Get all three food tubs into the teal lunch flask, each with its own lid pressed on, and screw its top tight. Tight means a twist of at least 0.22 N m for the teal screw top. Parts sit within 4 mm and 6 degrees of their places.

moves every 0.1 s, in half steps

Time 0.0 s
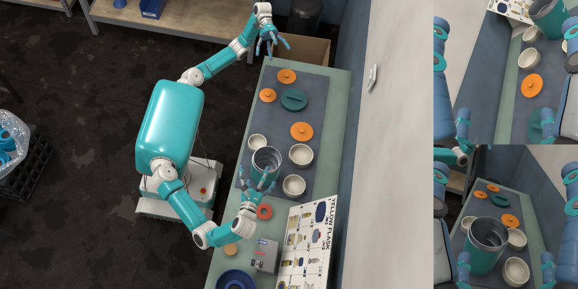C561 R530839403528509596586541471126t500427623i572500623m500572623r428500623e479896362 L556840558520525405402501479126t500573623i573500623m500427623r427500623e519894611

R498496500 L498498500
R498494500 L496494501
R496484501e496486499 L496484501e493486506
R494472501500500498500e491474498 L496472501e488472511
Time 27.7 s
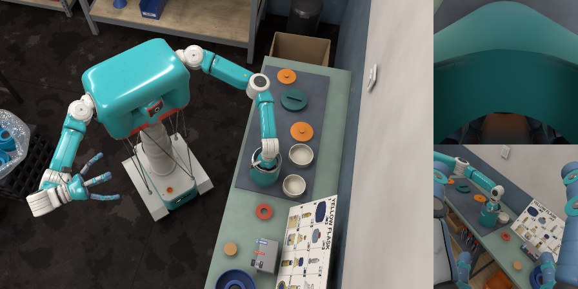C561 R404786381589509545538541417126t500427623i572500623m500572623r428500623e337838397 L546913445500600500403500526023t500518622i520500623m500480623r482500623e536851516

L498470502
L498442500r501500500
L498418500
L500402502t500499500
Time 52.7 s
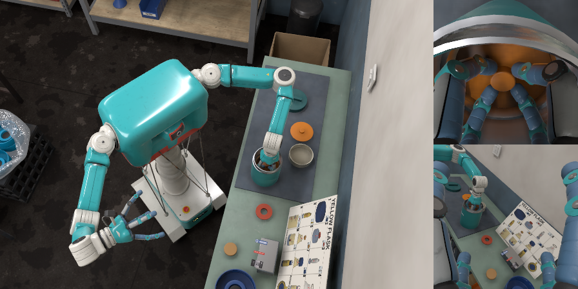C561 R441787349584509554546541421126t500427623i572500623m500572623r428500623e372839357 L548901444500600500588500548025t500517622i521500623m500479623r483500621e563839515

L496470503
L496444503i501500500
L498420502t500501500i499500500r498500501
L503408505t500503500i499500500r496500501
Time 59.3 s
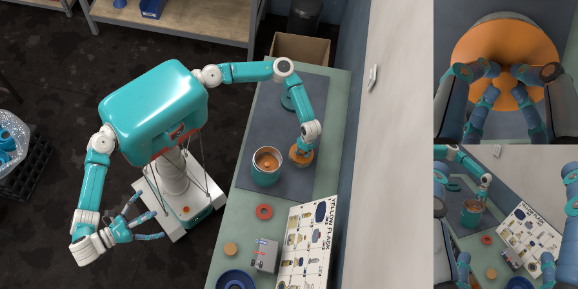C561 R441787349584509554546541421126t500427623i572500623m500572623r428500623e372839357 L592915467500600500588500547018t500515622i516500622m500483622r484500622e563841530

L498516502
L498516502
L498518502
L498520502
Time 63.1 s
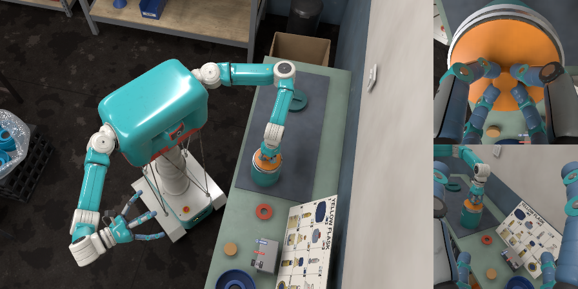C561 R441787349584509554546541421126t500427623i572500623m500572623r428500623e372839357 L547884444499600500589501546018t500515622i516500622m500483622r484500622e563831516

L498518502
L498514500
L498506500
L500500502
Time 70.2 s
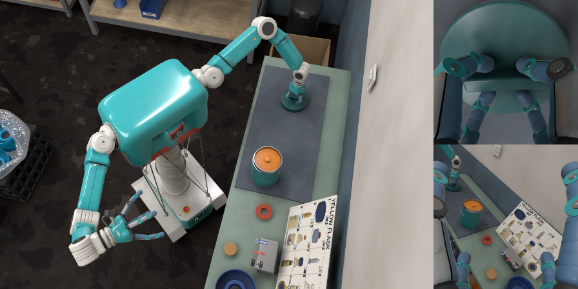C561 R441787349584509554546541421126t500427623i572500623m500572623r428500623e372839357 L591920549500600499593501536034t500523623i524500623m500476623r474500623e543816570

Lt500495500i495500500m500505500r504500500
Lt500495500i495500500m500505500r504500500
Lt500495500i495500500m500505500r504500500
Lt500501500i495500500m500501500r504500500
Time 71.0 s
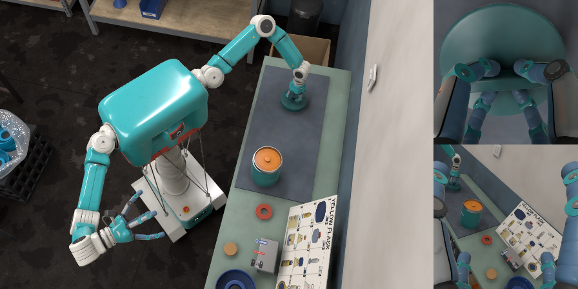C561 R441787349584509554546541421126t500427623i572500623m500572623r428500623e372839357 L590914546500600499593501538028t500520623i517500624m500479623r482500624e541814571

L474430444500490500500t500480490i471500481m500529484r526500483
L469428429500490500500t500474483i463500470m500537473r534500472
L466430421500488500500t500476484i464500471m500535474r533500474
L463434418500488500500t500477485
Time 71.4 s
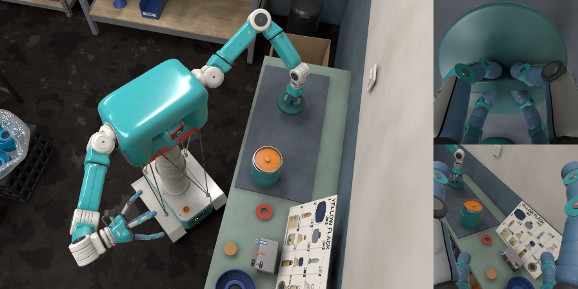C561 R441787349584509554546541421126t500427623i572500623m500572623r428500623e372839357 L583899530500600500589500546021t500516621i515500623m500482622r484500622e537809572

L463438416500488502500
L462440414500488502500i465500473
L464444411500488500500
L464446411500488500500
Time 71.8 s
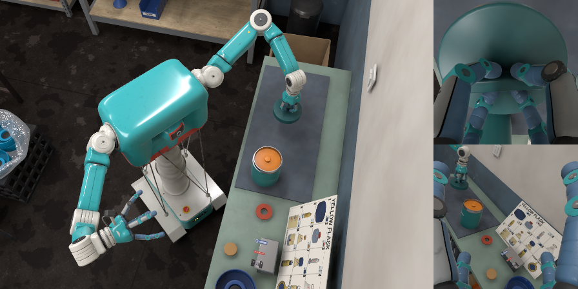C561 R441787349584509554546541421126t500427623i572500623m500572623r428500623e372839357 L575887511500600500585500553021t500516621i515500623m500482622r484500622e539809571

L462448412500488502500
L459450410500488502500
L461454408498488500500
L461458406498488500500
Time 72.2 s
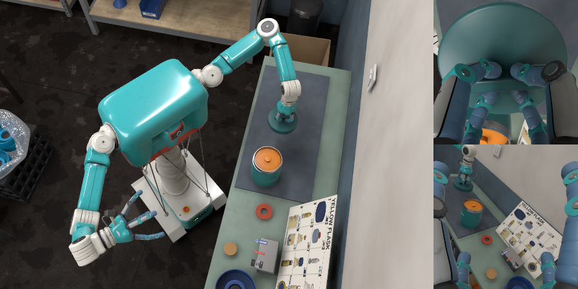C561 R441787349584510554546541421126t500427623i572500623m500572623r428500623e372839357 L566877490500600499579500561020t500516621i515500623m500482622r484500622e548815562

L459460406500488500500e549526427
L458464404500488500500
L460466402500488500500
L460474402500488500500
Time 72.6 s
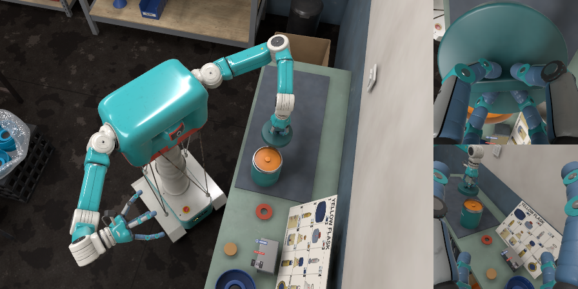C561 R441787349584510554546541421126t500427623i572500623m500572623r428500623e372839357 L558870468500600500573500568020t500516621i515500623m500482622r484500622e558821544

L458482402500488500500
L458496402500488500500
L459508408500488500500
L470520433
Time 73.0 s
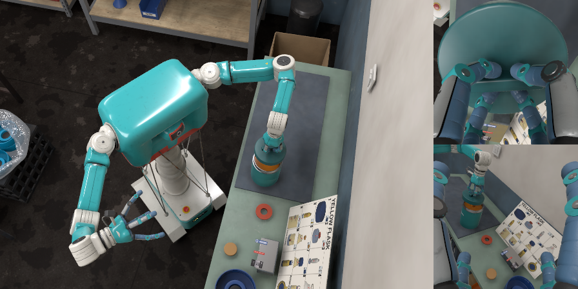C561 R441787348584510554546541421126t500427623i572500623m500572623r428500623e372839357 L549871448500600500567500574020t500516621i515500623m500482622r484500622e562826520

L482526461498498500500t500478486m500535473r532499475
L491516484
hold
hold
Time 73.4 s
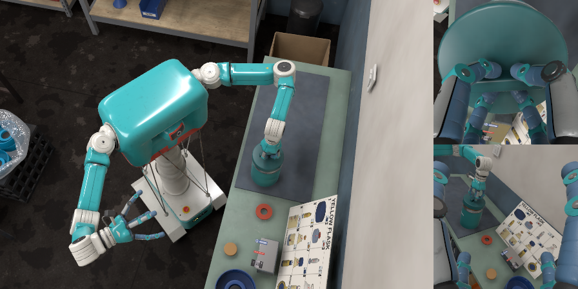C561 R441786349584510554546541421126t500427623i572500623m500572623r428500623e372838357 L547874444500600500567501575020t500516621i515500623m500482622r484500622e562828515

hold
hold
L498496502
hold
L499496504
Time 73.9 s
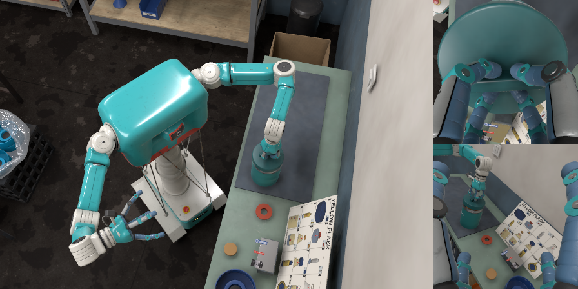C561 R441787349584509554546541421126t500427623i572500623m500572623r428500623e372839357 L547875444500600499567501575020t500516621i515500623m500482622r484500622e562828515

hold
hold
hold
L502504502500490500500
L505512503500482500500i465499473r532499476
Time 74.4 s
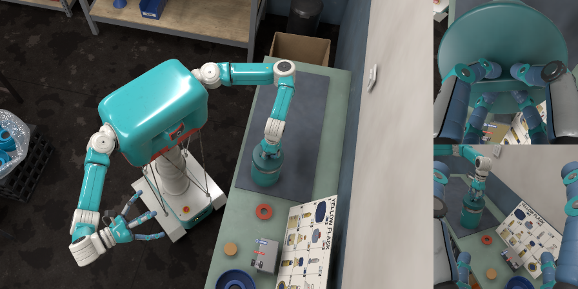C561 R441787349584509554546541421126t500427623i572500623m500572623r428500623e372839357 L547875444500600500564501577020t500516621i515500623m500482622r484500622e562828515

L503516504500484500500i465499473r532499476
L500516502500488500500i465499473r532499476
L498516500i465499472m501535472r532499475
L498514500500498500500i465499473r532499475
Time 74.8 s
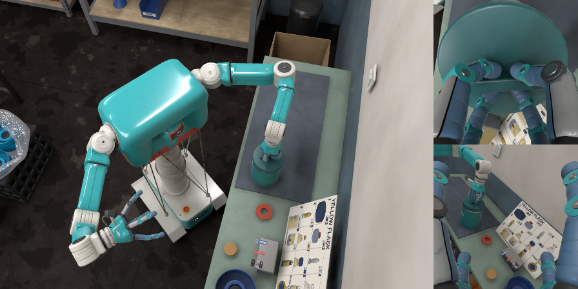C561 R441787349584509554546541421126t500427623i572500623m500572623r428500623e372839357 L548880444499600500557501582020t500516621i515500623m500482622r484500622e563830516

L498508502i466499473m501535472r532499475
Li465499473m501535472r532499476
Li465499473m501535472r532498476
Li465499473m501535472r532498477
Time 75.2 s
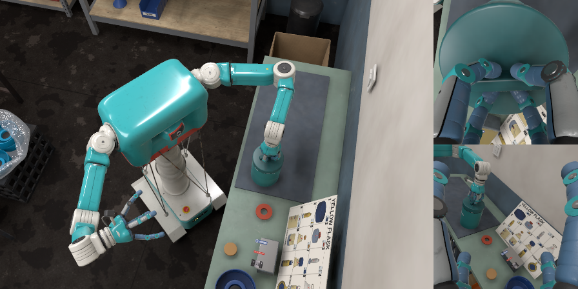C561 R441787349584509554546541421126t500427623i572500623m500572623r428500623e372839357 L548881444500600499557501582020t500516621i515500623m500482622r484500622e563831516

L502500502500508500500i465498473m501535472r532498477
L502500502500544500500i465498473m501535472r532498477
L502502500500586502500i465498473m501535472r532498477e500500498
L502504498502604502500i465498473m501535472r532498477
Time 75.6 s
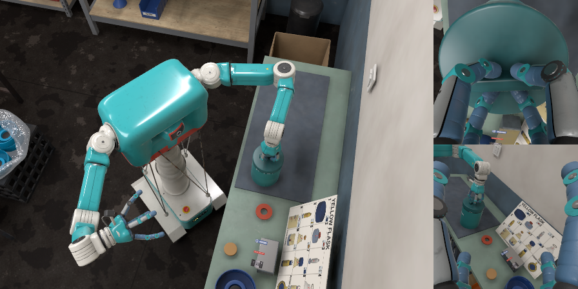C561 R441786349584509554546541421126t500427623i572500623m500572623r428500623e372839357 L548881444500600499580500559020t500516621i515500623m500482622r484500622e563831516

L500504498502608500500i465498473m501535472r532498477
L500506498500610500500i465498473m501535472r532498477
L500506498500610502500i465498473m501536472r532498477
L500508498500610500500i465498473m501536472r532498477
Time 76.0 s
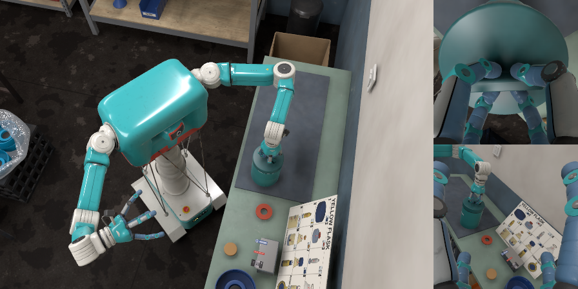C561 R441786349584509554546541421126t500427623i572500623m500572623r428500623e372839357 L548881444500600499598500482020t500516621i515500623m500482622r484500622e563832515

L498508498500610500500i465498473m501536472r532498477
L498508498502608500500i465498473m501536472r532498477
L498508498502608498500i465498473r532498477e501500496
L496508499500610498500i465498473r532498477
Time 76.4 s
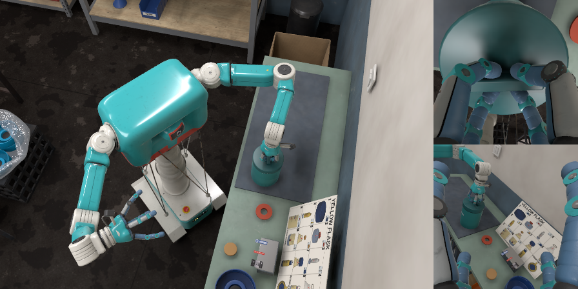C561 R441786349584509554546541421126t500427623i572500623m500572623r428500623e372839357 L547881444500600499555500416020t500516621i515500623m500482622r484500622e563832515

L496508501500610500500i465498473r532498477
L496508501500610500500i465498473r532498477
L496508501500610500500t500479487i465498473m501536471r532498477
L496508501500610500500i465498473m501536471r532498477
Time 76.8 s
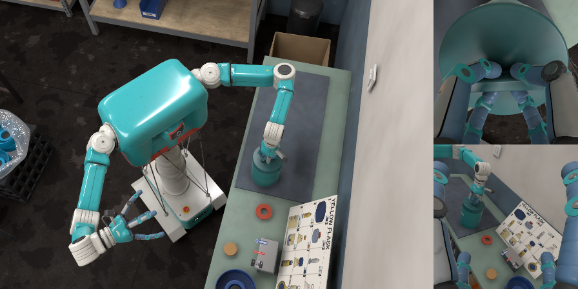C561 R441786349584509554546541421126t500427623i572500623m500572623r428500623e372839357 L547881444500600500476500403020t500516621i515500623m500482622r484500622e563833515

L496508503500610500500i465498473m501536471r532498477
L496508503498610500500i465498473m501536471r532498477
L496508503498608500500i465498473m501536471r532498477
L498508502498608500500i465498473m501536471r532498477
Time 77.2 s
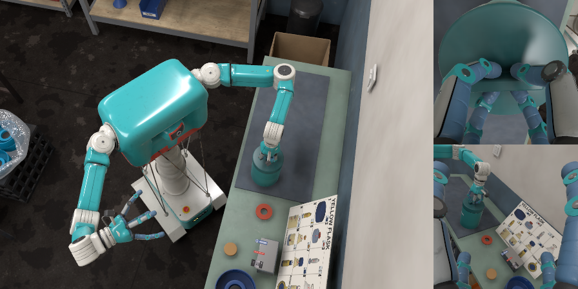C561 R441786349584509554546541421126t500427623i572500623m500572623r428500623e372839357 L547881444500600500413500451020t500516621i515500623m500482622r484500622e563834515

L498508502500610500500i465498473m501536471r532498477e501500504
L499508504500610500500i465498473m501536471r532498477
L499508504498610500500i465498473m501536471r532498477
L501508504498610500500i465498473m501536471r532498477
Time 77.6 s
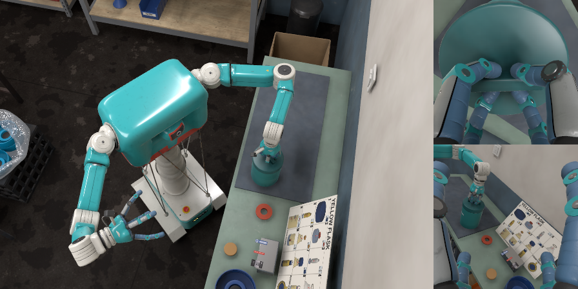C561 R441787349584509554546541421126t500427623i572500623m500572623r428500623e372839357 L547881445501600500405501531020t500516621i515500623m500482622r484500622e563834515

L501508504500610502500i465498473m501536471r532497477
L500508502500608502500i465498473m501536471r532497477
L502508502500608502500i465498473m501536471r532497477
L502508502500610500500i465498473m501536471r532497477
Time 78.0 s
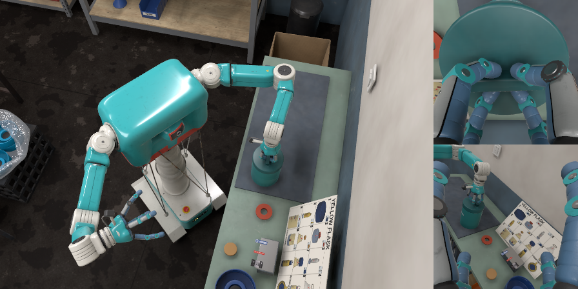C561 R441786349584509554546541421126t500427623i572500623m500572623r428500623e372839357 L547882445500600500457501590020t500516621i515500623m500482622r484500622e563835515

L502508502500602500500i465498473m501536471r532497477
L502508502500564502500i465497473m501536470r532497477
Li465497473m501536470r532497477
L500506502500504502500i465497473m501536470r532497477
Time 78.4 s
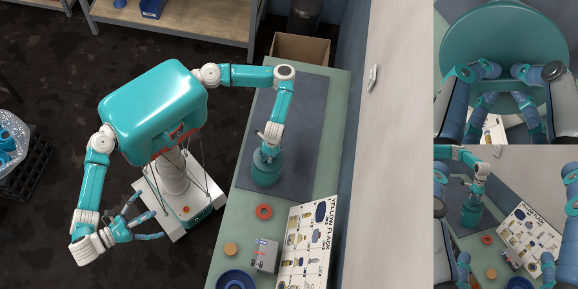C561 R441786349584509554546541421126t500427623i572500623m500572623r428500623e372839357 L548882445500600499504501600020t500516621i515500623m500482622r484500622e563836516

Li465497473m501536470r532497477
Lt500484491i472498481m501529479r525498484
L500504502t500494497i489499495m500511495r509499496
L500498502t500501500i501500500m500499500r499500500
L500490502t500502500i502500500m500498500r498500500
L500480502t500503500i503500500m500497500r497500500
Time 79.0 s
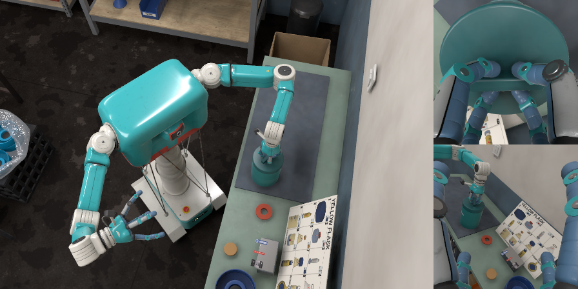C561 R441787349584509554546541421126t500427623i572500623m500572623r428500623e372839357 L548881445500600500505500600025t500518622i517500623m500480623r482500622e563835515

L500468502t500504500i504500500m500496500r496500500
L498464502500494500500t500510500i513500499m500491500r490500500
L498476502500458500500t500510501e502484500
L498490502500418500500t500506501i508500500r493500501e498486500
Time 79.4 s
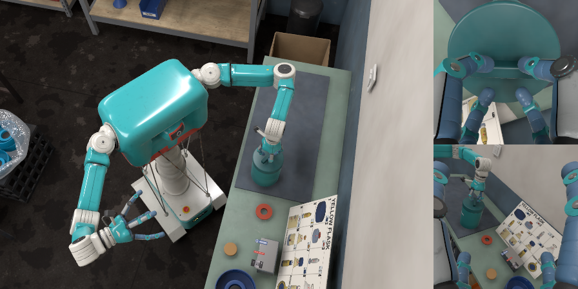C561 R441786349584509554546541421126t500427623i572500623m500572623r428500623e372838357 L548876445500600499491501600041t500528622i527500623m500473623r474500622e563832515

L496496501500400500500e500492498
L494496501500398500500
L496498501500396500500
L496498503502396500500
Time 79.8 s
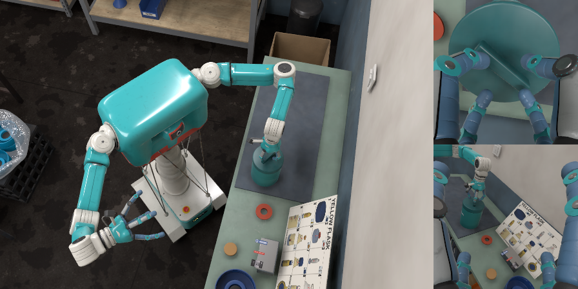C561 R441787349584509554546541421126t500427623i572500623m500572623r428500623e372838358 L547876445500600499424500565045t500529623i530500623m500470623r471500623e563831515

L496496501500396500500
L496496499500396500500
L498496500500396500500
Re500502500 L498496498500398500500e500490500
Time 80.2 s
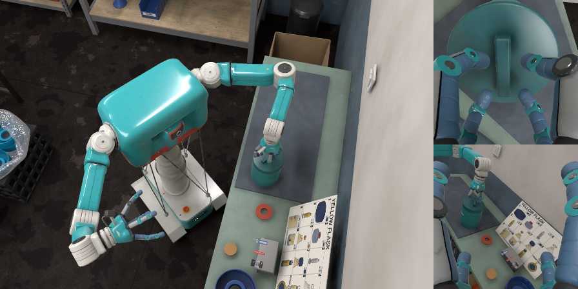C561 R441787349584509554546541421126t500427623i572500623m500572623r428500623e372838358 L547876445500600500400500492045t500529623i530500623m500470623r471500623e563831515

L500496498500398500500
L500496498500396500500
L498496500500396500500
L498496500500396500500
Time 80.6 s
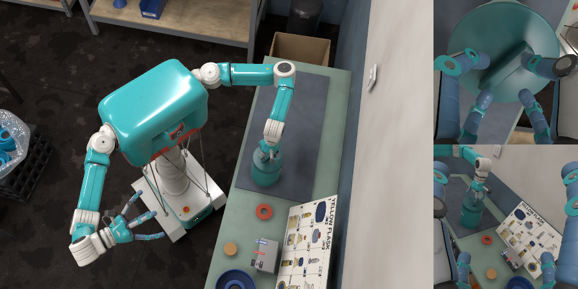C561 R441786349584509554546541421126t500427623i572500623m500572623r428500623e372838357 L547876444500600500435500424045t500529623i530500623m500470623r471500623e563829515

L500496500500396500500
L502496500500396500500
L502496500500396500500
L500496500500396500500
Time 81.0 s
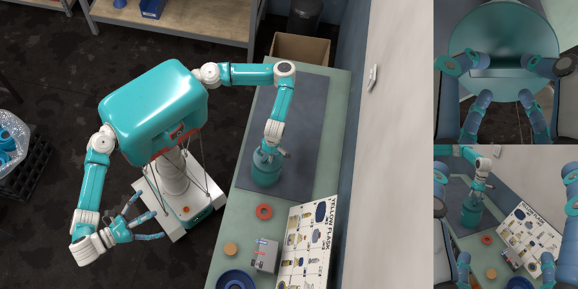C561 R441787349584509554546541421126t500427623i572500623m500572623r428500623e372838357 L547876444500600500509500400045t500529623i530500623m500470623r471500623e562829514

L500496500500396500500e499486504
L502498502500398500500
L502496502500398500500
L500496502500396500500
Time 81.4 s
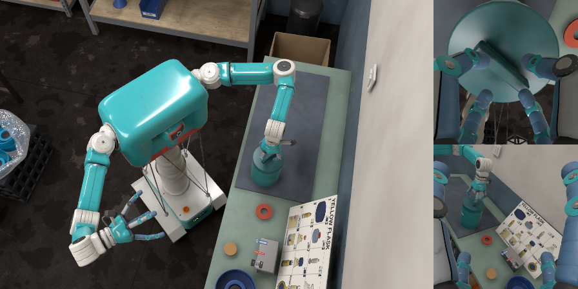C561 R441787349584509554546541421126t500427623i572500623m500572623r428500623e372839357 L548876444500600500576500436045t500529623i530500623m500470623r471500623e562827515

L500496502500396500500
L501498504500404500500
L501510504500440500500
L498522502500478500500
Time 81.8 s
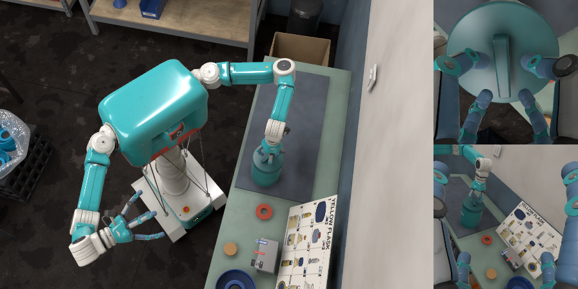C561 R441786349584509554546541421126t500427623i572500623m500572623r428500623e372839357 L548877444500600499600500495045t500529623i530500623m500470623r471500623e562826515

L498522500
L498516500
hold
L498500502
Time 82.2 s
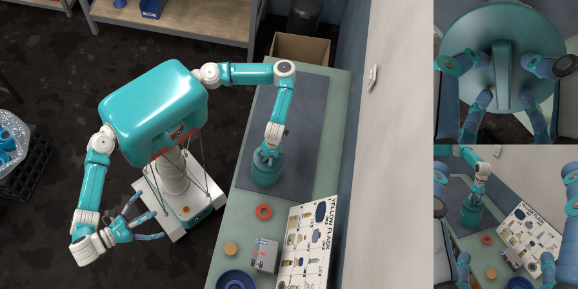C561 R441787349584509554546541421126t500427623i572500623m500572623r428500623e372839357 L548881444500600499600500497045t500529623i530500623m500470623r471500623e562828515

hold
hold
Lt500497500i496500500m500503500r504500500
Lt500496500i495500500m500504500r505500500
Lt500496500i495500500r505500500
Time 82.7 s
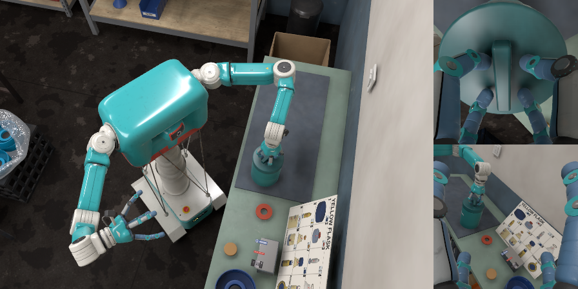C561 R441787349584509554546541421126t500427623i572500623m500572623r428500623e372839357 L548881444500600499600500497041t500527623i528500623m500472623r473500623e562828515

Lt500496500i495500500m500504500r505500500
Lt500496500i495500500m500504500r505500500
Lt500496500i495500500m500504500r505500500
Lt500496501i499500500m500504501r506500500
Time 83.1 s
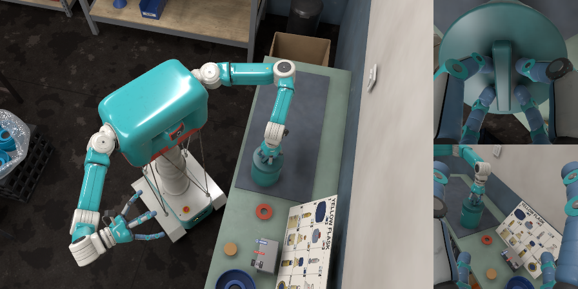C561 R441787349584509554546541421126t500427623i572500623m500572623r428500623e372839357 L548881444500600499600500497032t500522623i523500624m500476623r479500623e562828515

Lt500496501m500504501r506500500
L500496500t500495500i501500500m500505500r506500500
Lt500494500m500500499r506500500
Lt500494499m500500499r502500499
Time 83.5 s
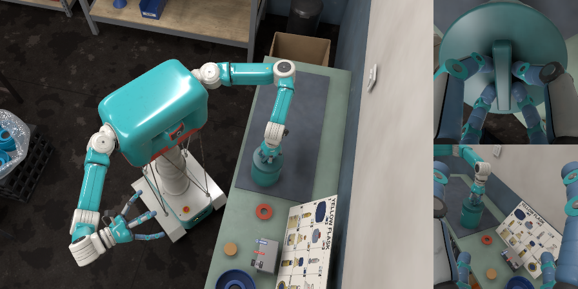C561 R441787349584509554546541421126t500427623i572500623m500572623r428500623e372839357 L548881444500600499600500497025t500516623i524500624m500478624r484500624e562828515

Lt500494500r501500499
Lt500495497i490500496m500511496r510500495
Lt500486491i475500487m500526487r525500486
Lt500477483i464500476m500537475r534500474
